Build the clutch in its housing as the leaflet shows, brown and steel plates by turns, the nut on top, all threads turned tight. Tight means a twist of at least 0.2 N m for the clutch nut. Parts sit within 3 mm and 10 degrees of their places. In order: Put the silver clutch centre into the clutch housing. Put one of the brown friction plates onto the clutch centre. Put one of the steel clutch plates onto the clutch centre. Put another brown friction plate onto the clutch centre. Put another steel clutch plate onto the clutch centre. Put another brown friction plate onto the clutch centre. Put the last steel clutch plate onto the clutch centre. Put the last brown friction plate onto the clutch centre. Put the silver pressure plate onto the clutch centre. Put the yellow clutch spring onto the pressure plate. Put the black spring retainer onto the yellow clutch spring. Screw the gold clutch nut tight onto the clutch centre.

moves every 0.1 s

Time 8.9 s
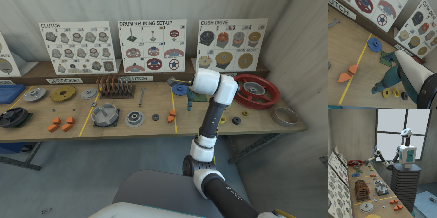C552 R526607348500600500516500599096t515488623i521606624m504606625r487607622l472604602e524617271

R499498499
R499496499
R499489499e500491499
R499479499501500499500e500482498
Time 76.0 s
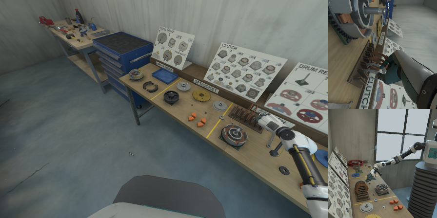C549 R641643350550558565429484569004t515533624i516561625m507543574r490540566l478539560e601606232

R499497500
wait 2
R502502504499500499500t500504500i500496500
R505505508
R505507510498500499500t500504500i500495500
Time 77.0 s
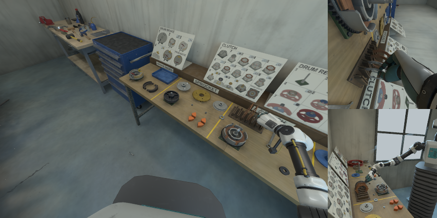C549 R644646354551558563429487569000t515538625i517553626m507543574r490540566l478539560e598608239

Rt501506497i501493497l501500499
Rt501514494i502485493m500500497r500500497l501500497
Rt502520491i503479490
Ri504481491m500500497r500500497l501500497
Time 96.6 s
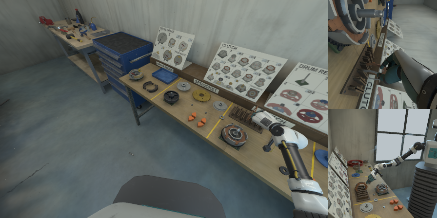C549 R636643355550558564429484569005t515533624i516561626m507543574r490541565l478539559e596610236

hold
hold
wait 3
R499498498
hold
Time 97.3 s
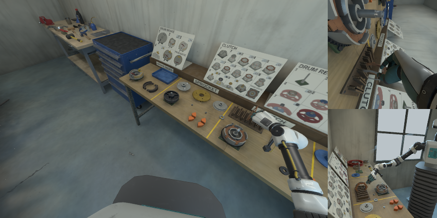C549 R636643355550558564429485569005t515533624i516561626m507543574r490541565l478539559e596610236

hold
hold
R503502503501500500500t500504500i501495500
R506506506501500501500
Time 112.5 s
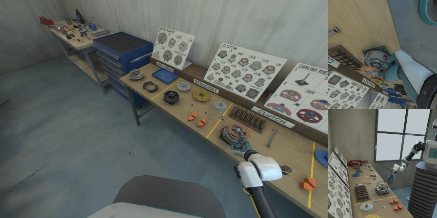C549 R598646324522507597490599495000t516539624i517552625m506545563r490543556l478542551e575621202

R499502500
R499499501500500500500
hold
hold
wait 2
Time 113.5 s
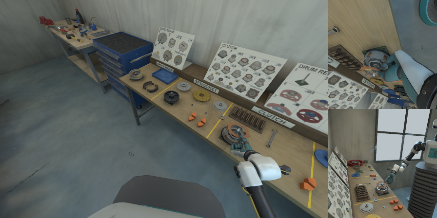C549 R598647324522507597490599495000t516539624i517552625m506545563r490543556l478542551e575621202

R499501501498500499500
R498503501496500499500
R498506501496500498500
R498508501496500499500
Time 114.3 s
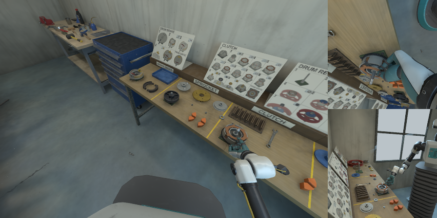C549 R598653324522513597492599489000t516539624i517552625m506545563r490543556l478542551e570624205

hold
R499500501
hold
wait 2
R499498500t502510497i501492497
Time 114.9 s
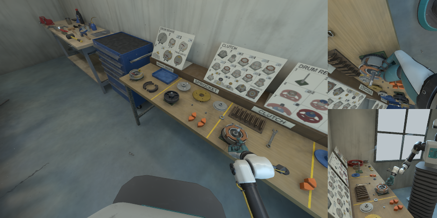C549 R598654324522513597492599489000t516539624i517552625m506545563r490543556l478542551e570625205

R499497500t500503499i500497499
R499496499t500499500i500501500
R499496498t500497500i500503500
R498497497t501495500i500505500
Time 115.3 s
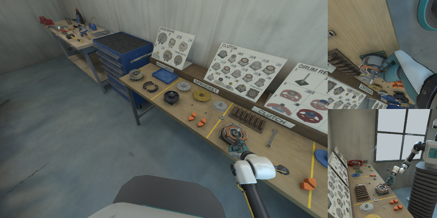C549 R598653324522512597492599489000t516537624i517555626m506545563r490543556l478542551e570624204

R497497494t500483500i499518499m500500502r500499502l501498503
R497496490t499480500i498522500m500499507r500498506l500499503
R496495487i499519500m500500505r500499504l500499504
R496495486499501501500i498516500m500500506l500499502
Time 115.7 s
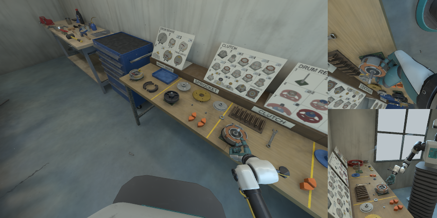C549 R597651319522513597492599489027t515517624i516574625m506544569r490541561l478541555e572622200

R497493487499504503500i499512500m500499505r500500502l500500502
R500486493499509507500i499502500l501498503
R504481500498514511500i500497500m500500502r500500502
R510478509498517516500i500496500r500500502l501499503
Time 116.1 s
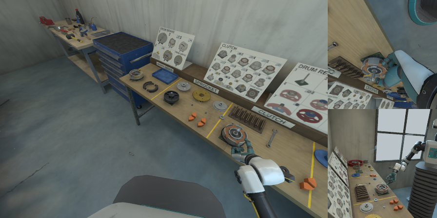C549 R599646317534518592479597489030t515516624i515579625m506543574r490541563l479539558e576619198

R517478516497519519500m500500501r500500502
R523480521497519520500r500500502
R527481524497519521500
R527483524497518521500r500499501
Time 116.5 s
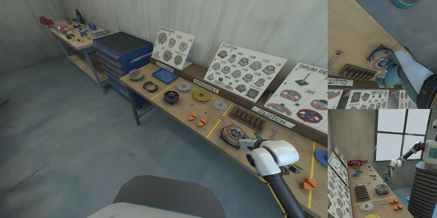C549 R609639324550534580450586495030t515516624i515578625m506543574r490541566l479539560e591613210

R526483522497519520500
R523485519500520519500
R519488517502521517500
R515493514504522515500
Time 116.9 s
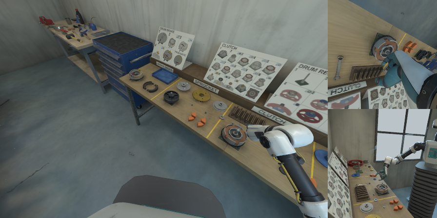C549 R619635331560548564430570513030t515516624i515578625m506543574r490540566l479539560e599608222

R511497512505523514500
R509499511505524513500
R507499511505524514500
R505499511505523514500
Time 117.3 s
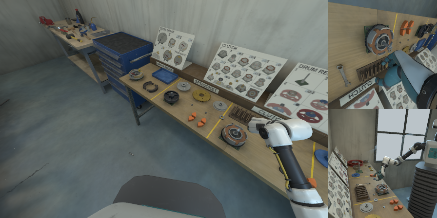C549 R623635335568557546427554542030t515516624i515578625m506543574r490540566l479539560e595612230

R504499512505523514500
R501499513505523515500
R499499514506523515500
R497498514506522515500
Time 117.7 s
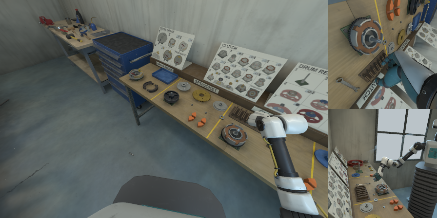C549 R624636339567569528436534568030t515516624i515578625m506543574r490540566l479539560e591615238

R495498515505522515500
R493498517505522516500
R491499518505522516500
R488499520505522516500
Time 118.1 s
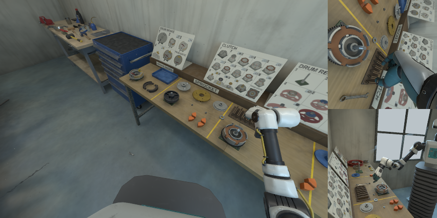C549 R621636346556582514455516588030t515516624i515578625m506543574r490540566l479539560e585617248

R486499520505522517500
R484499522505522517500
R483500522505521517500
R479501524505521517500
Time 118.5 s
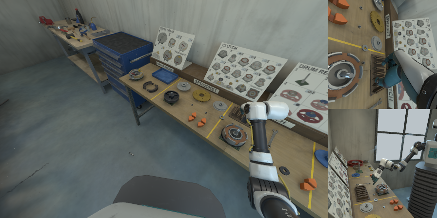C549 R614638355537593505482502598030t515516624i515578625m506543574r490540566l479539560e577618259

R478501525505520517500
R475502528505521518500
R473502528505521518500
R469503530505521518500
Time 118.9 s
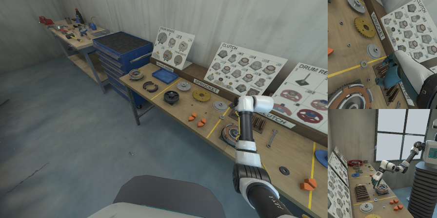C549 R603640366513599504512494599030t515516624i515578625m506543574r490540566l479539560e568617269

R467503530504520518500
R465503531504520518500
R465503531504519518500
R464503530504518516500
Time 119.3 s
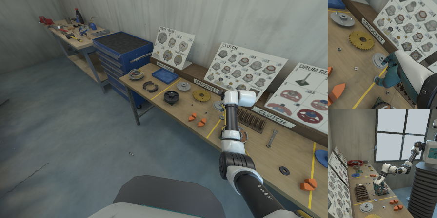C549 R589642380489599509540496592030t515516624i515578625m506543574r490540566l479539560e558613279

R467503526503516514500
R474502519503512511500
R483500512502508507500
R491499506501504503500
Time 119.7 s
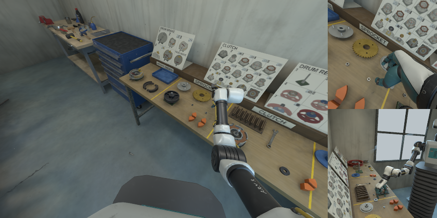C549 R580643387477596515554500584030t515516624i515578625m506543574r490540566l479539560e551610284

hold
hold
hold
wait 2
R499497497
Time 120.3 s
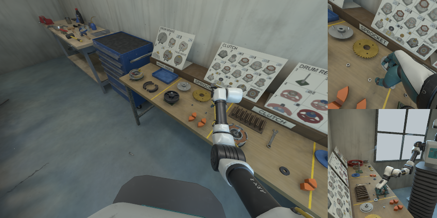C549 R579643387477596515554500584030t515516624i515578625m506543574r490540566l479539560e551610285

hold
R499498497
hold
hold
hold
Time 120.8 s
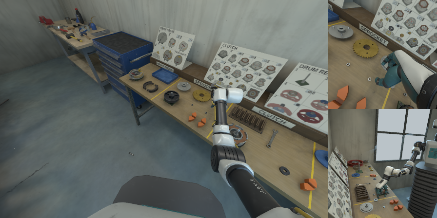C549 R579643387477596515554500584030t515516624i515578625m506543574r490540566l479539560e551610284

B502498500
B508490500
B518478500
B527467501
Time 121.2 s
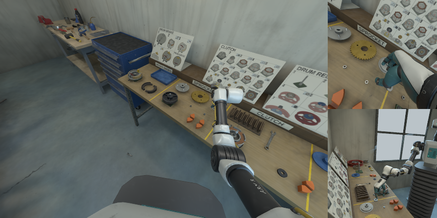C549 R581642388478596515554499584030t515516624i515578625m506543574r490540566l479539560e552610285

B532461501
B533460500
B530465500
R495496498 B522474501
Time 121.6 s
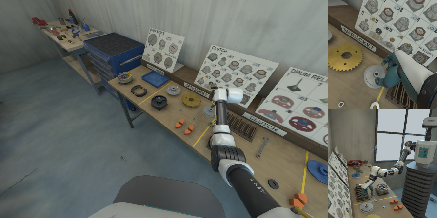C549 R578644386477596514554501584030t515516624i515578625m506543574r490540566l479539560e547610282

B511487501
hold
hold
hold
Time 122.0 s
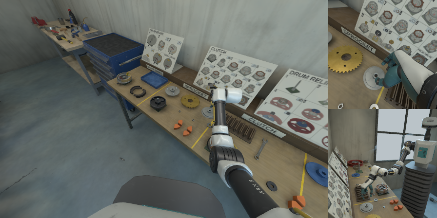C549 R578642387477596515554499584030t515516624i515578625m506543574r490540566l479539560e551611284

hold
hold
hold
hold
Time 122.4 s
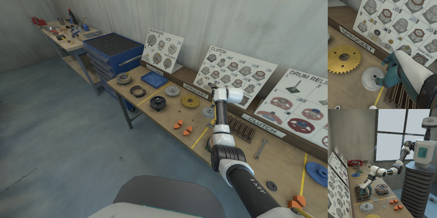C549 R579643387477596515554500584030t515516624i515578625m506543574r490540566l479539560e550610284

hold
hold
hold
R500504500
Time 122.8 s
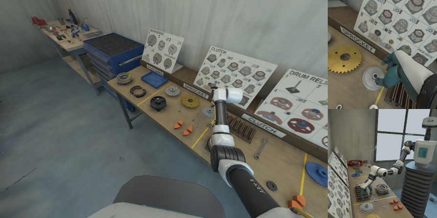C549 R579643387477596515554500584030t515516624i515578625m506543574r490540566l479539560e551610284

R500511500
R499520499
R498526499
R498522499
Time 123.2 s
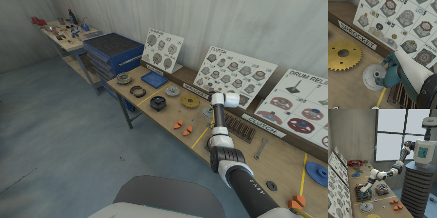C549 R579652387477596514554500584030t515516624i515578625m506543574r490540566l479539560e550611284

R498514499
R499506499
hold
hold
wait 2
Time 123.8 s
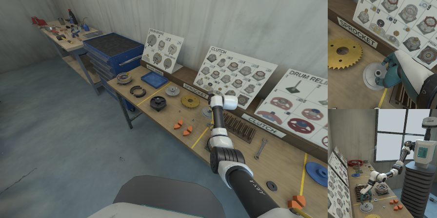C549 R579655387477596515554500584030t515516624i515578625m506543574r490540566l479539560e550611283

R498502499t500505500i500495500
R498508499
R498512499500500501500t500505500i500495500
R499512499t500504500i500496500
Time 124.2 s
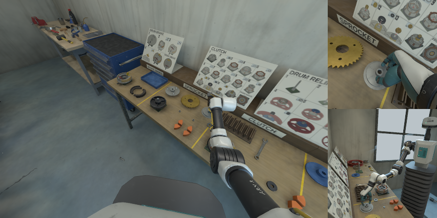C549 R579659387476596515554501584022t515521624i515573625m506543574r490540566l479539560e550611283

R499510499t500504500i500496500
R499508499t500504500i500496500
Rt500504500i500496500
Rt500504500i500496500
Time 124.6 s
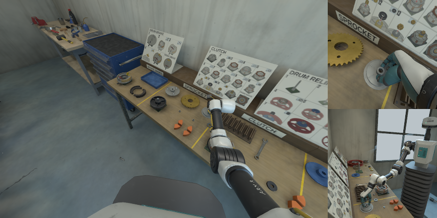C549 R579662387476596515554500584015t515526624i515568625m506543574r490540566l479539560e550611283

R499499499t500505500i500496500
Rt500505500i500496500
Rt500501500i500499500
Rt500508498i501492498m500500499r500500499l500500499
Rt501515495i502485495m500500497r500500497l501500497
R499498499t501520493i503481493
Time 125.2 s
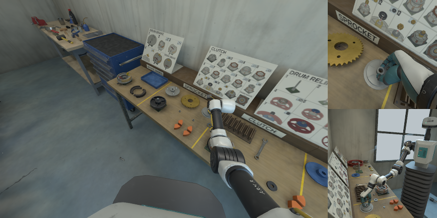C549 R579662387476596515554501584010t515529624i515565625m506543572r490540564l479539558e550611284

R499494499m500500497r500500497l501501497
R499488498t501513497i502487497m500500497r500500497l501500497
R498475494501497499500t501508498i501492498m500500497l500500498
R498464486500493499500m500500497r500500497l500500498
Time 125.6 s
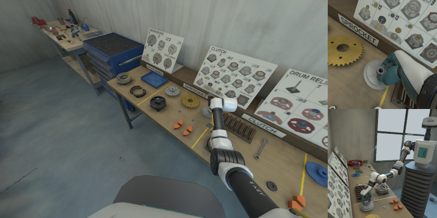C549 R578656385476596514552500586011t515529624i516566625m506543569r490540561l479539555e550612282

R499457475500489500500t501509498i501490498m500500497l500500498
R499457465500484500500t500512497i501489497m500500497r500501497l500501498
R498463455500479500500t501514496i502487496m500500497l500501498
R498470450500476501500t501516495i502485495r500501498
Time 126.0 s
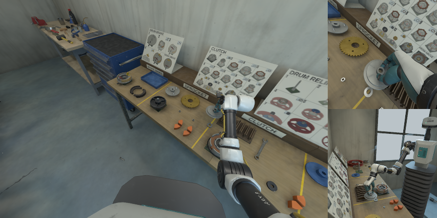C549 R578641370474596509531499595010t515529624i515565625m506543565r490541558l478540552e556618273

R498475446499474501500t502518495i503483495m500501498r500501499l500501499
R497477444499473501500t502520494i503481494
R496480443499472500500m500501499r500501499l500501499
R496483444500473500500t501519494
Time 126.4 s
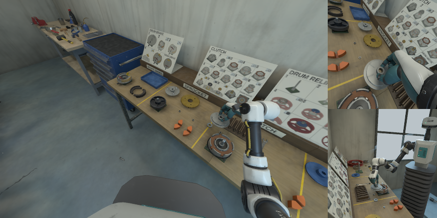C549 R577633348474596499494500600010t516530624i516565625m506545563r490542556l478541551e572621257

R496488444500473501500r499501499
R496493446499474501500
R497498452499477501500
R497503459499480501500
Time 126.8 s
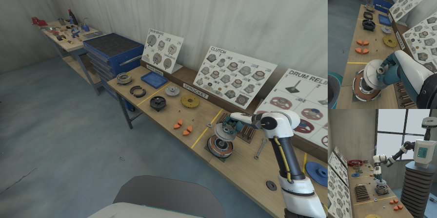C549 R576632327476596490461500592010t515530624i516565625m506545563r490542556l478542551e593613237

R497505472499487501500
R498505485499492501500
R499502494
R499500499
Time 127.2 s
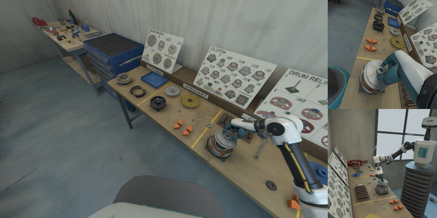C549 R576634321476596487452500588010t515530624i516565625m506545563r490542556l478542551e599608230

hold
hold
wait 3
R499499501
hold
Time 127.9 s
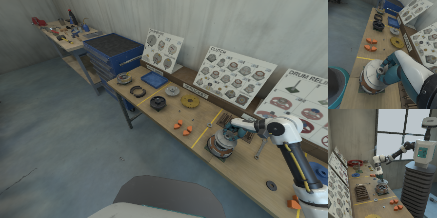C549 R576634321476596486452500588010t515530624i516565625m506545563r490542556l478541551e599608230

hold
hold
R499502499501500500500
R499506499501499500500
